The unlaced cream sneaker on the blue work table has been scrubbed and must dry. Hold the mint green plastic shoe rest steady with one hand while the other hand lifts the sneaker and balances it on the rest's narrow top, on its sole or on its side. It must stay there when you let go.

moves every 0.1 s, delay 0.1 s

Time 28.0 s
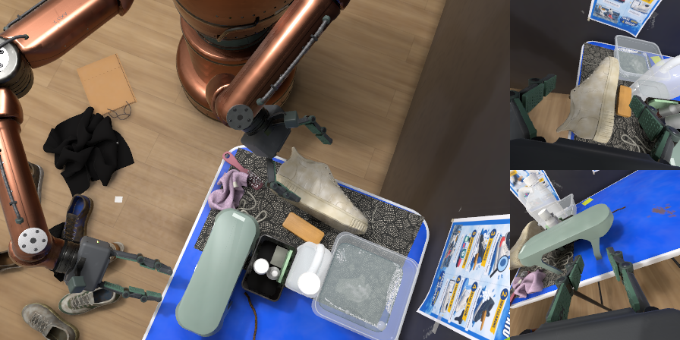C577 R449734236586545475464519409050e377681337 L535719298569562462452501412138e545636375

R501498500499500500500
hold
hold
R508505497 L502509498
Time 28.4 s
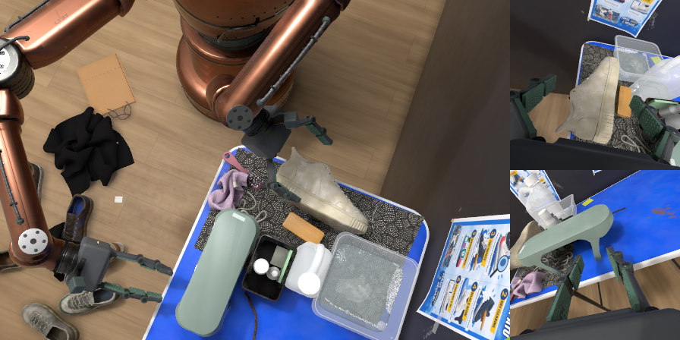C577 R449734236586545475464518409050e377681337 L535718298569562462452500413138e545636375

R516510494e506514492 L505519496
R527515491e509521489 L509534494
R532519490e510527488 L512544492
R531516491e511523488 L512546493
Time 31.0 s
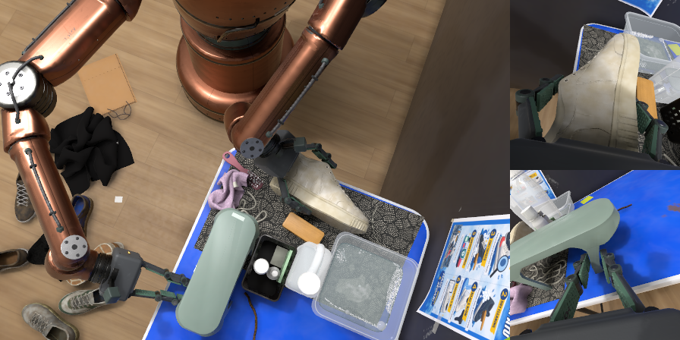C577 R464742232586545475464519408024e382693332 L542739294569562462451501413119e547647369

L493437501
L486434503e492468518
L473442506e484475516
L466451508e477482513
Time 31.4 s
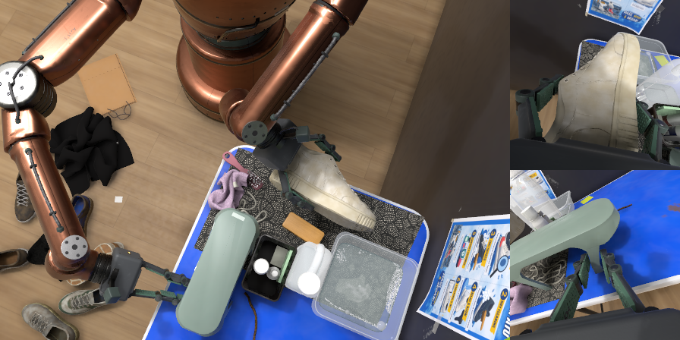C577 R464742232586545475464519409024e382693332 L539719294568562462451501413119e546637375

L466467508499500499500e477491508
L473478506
L484488504
hold
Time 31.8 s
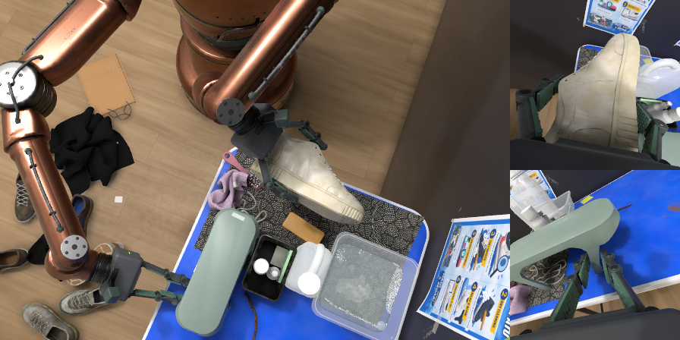C577 R463742232586545475464519408024e382693332 L528708296569562462452501413119e540634377

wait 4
L500498501
hold
hold
L492494502499502500500
L482489502499504500500
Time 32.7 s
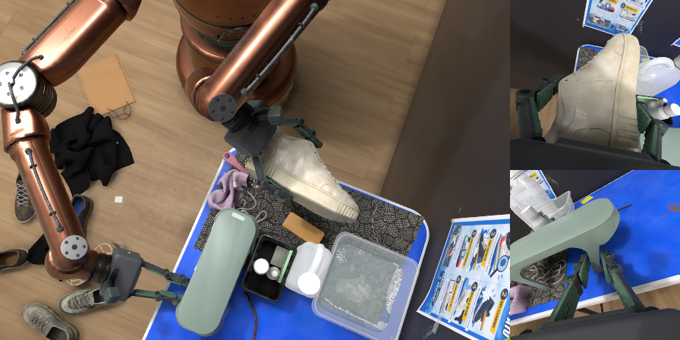C577 R463742232586545475464519408024e382693332 L527708296569562462451501413119e539634377

L466481502499509500500
L455477499500512500500
L449477492500517500500
L450480484499521500500
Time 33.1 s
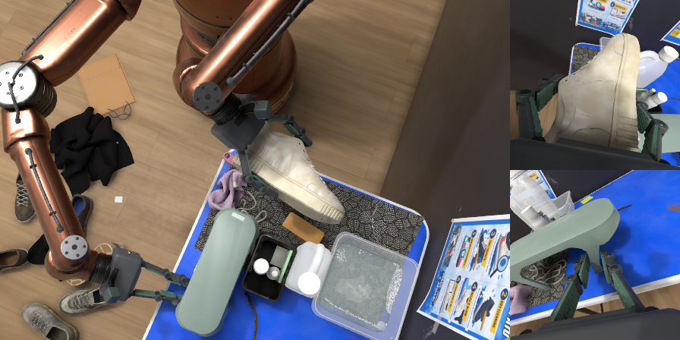C577 R463742232586545475464519408024e382693332 L516702296565562455443501418119e534632380

L457486476499523500500
L464490471499524501500
L471495467499524501500
L475498464499525501500
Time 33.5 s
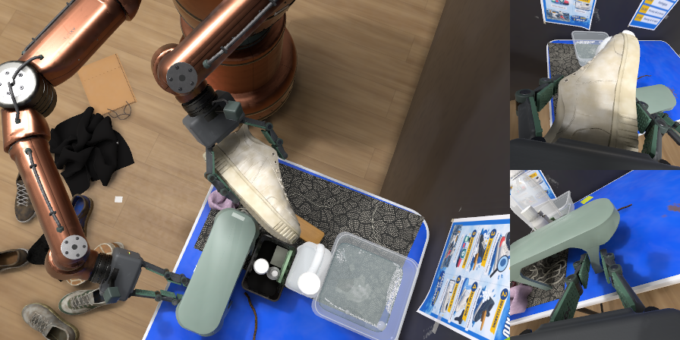C577 R463742232586545475464519408024e382693332 L501698287551562440423501436119e533633380

L479501462499525501500
L482502460499524500500
L485504458499524501500
L487506457499524501500
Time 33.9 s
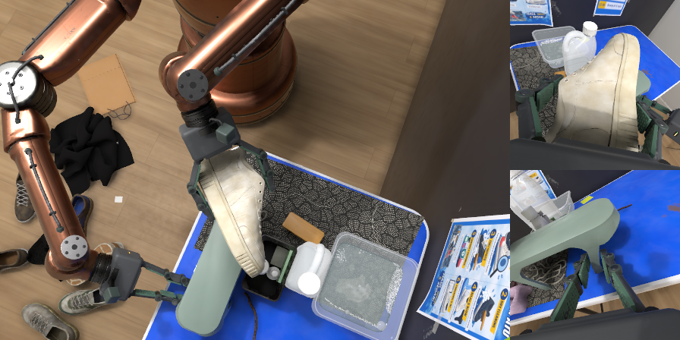C577 R463742232586545475464519408024e382693332 L494698274532562428408501460119e538637376

L488507457499525501500
L489507457499525501500
L488506457499524501500
L489507457499524501500
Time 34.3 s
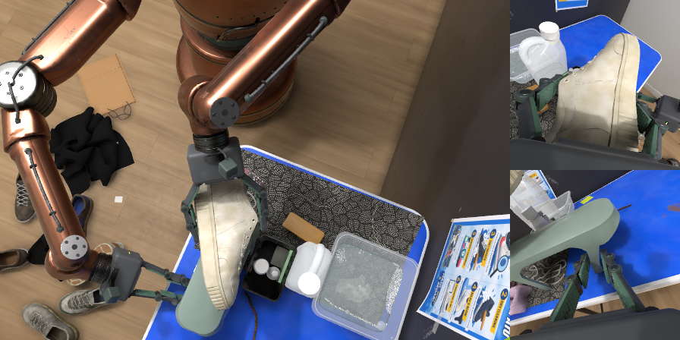C577 R463742232586545475464519409024e382693332 L490701259510563423401501487119e545646370

L488507457499524501500
L489509457498524501500
L490515460498522501500
L493522466498518501500
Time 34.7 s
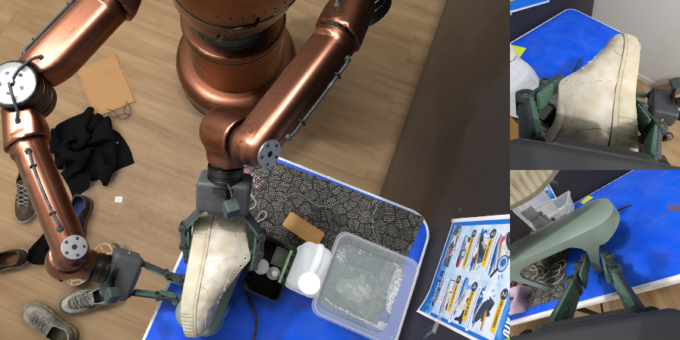C577 R463742232586545475464519409024e382693332 L486704245488563423401500515119e547662363

L496528478498511501500
L498529489
L499526497
L500521501
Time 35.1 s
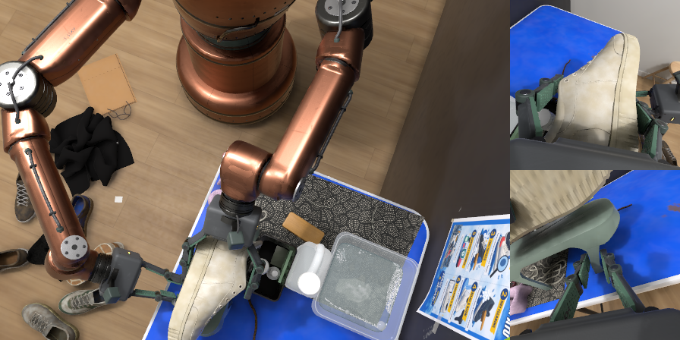C577 R463742232586545475464519408024e382693332 L484713237478562425404500528119e545673361

L501512501500501501500
hold
hold
hold
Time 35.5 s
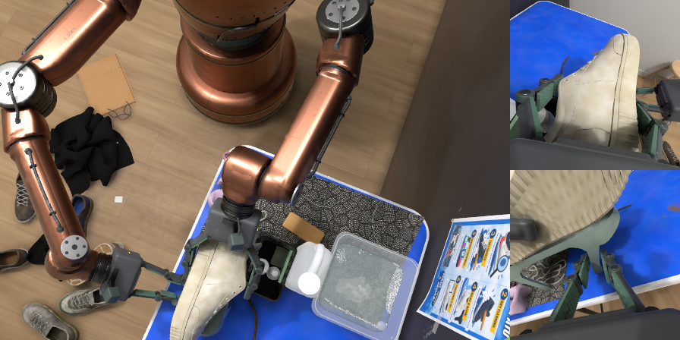C577 R463742232586545475464519408024e382693332 L484718237477562425404500529119e546675361

hold
L500500501500500500518
hold
L500500501
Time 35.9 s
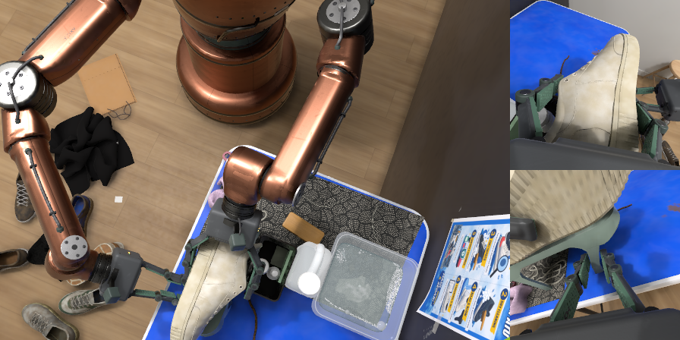C577 R463742232586545475464518408024e382693332 L484718237477562425404500529123e546675361

hold
hold
hold
L501495502
L502487505
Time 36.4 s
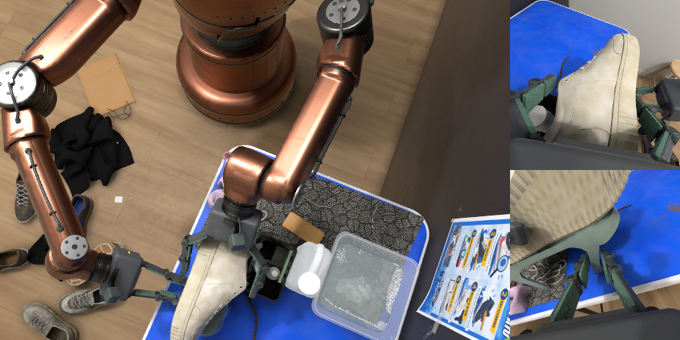C577 R463742232586545475464519408024e382693332 L484718237477562425404500529138e546675361

R500499501500500500526 L503473509
L504459513
L506449520
L510445528
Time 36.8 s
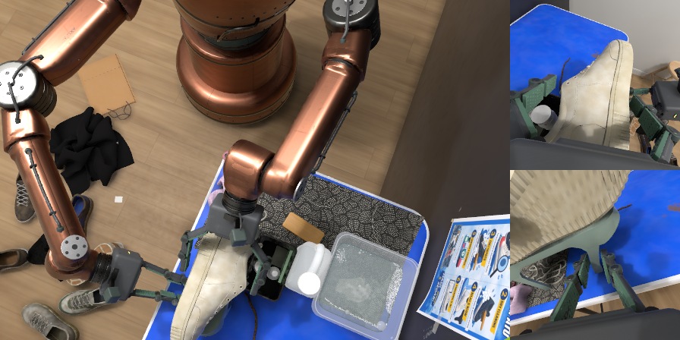C577 R463742232586545475464519409031e382693332 L485709240477562424404500529138e551667362

R497496502 L512448535e532451515
R489492505e492499507 L513454539e534452519
R475485508e484498515 L512464536501500500500
R461479512e477500522 L510474529
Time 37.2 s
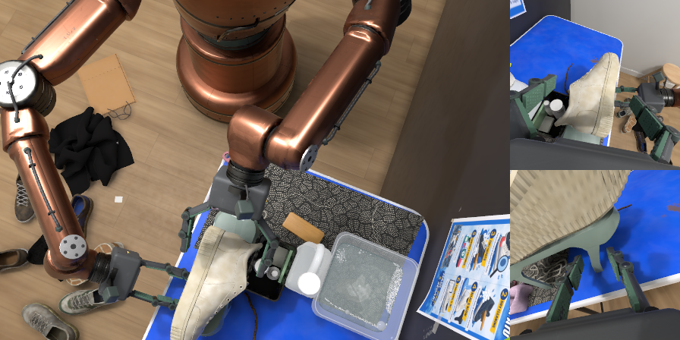C577 R462741232586545475464519408050e380693333 L489692251477561424404500529138e562651368

R452474515e475500523 L506484519
R449473517e475497525 L503492510
R454475515e480497521
R464480512e486496515
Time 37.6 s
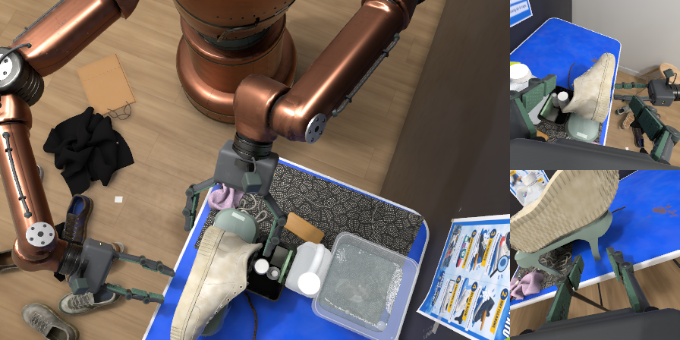C577 R446733237586545475464518409050e371692341 L490687257477562425404500528138e565647371

R477486508e492498509
hold
hold
hold
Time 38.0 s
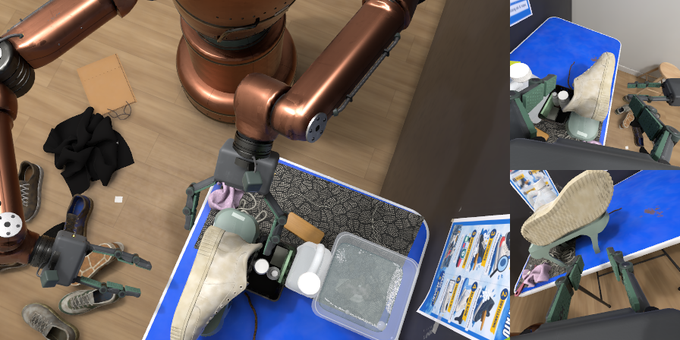C577 R438728239586545475464519409050e369691344 L491687257477562425404500529138e565647371

hold
hold
hold
hold
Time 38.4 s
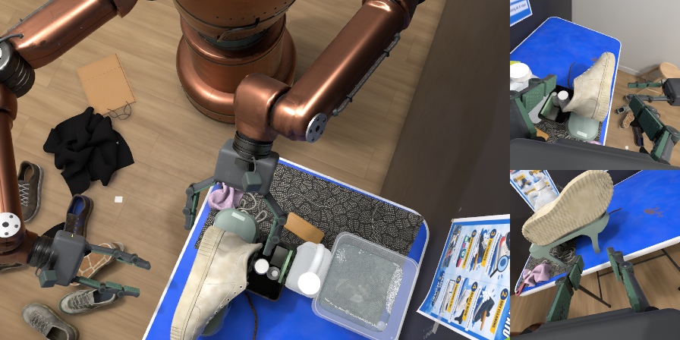C577 R438728239586545475464519408050e369691344 L491687257477562425404500529138e565647371

hold
hold
hold
hold
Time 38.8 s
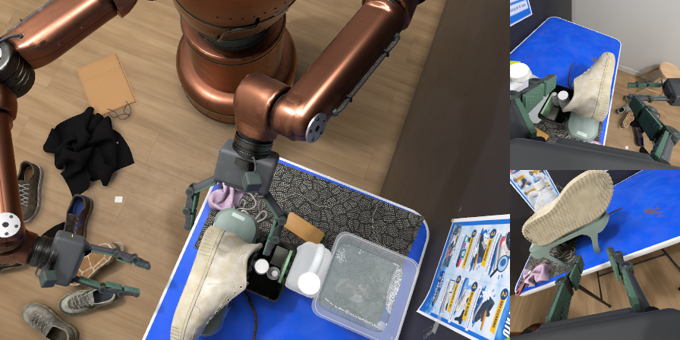C577 R438728239586545475464519408050e369691344 L491687257477562425404500529138e565647371

done
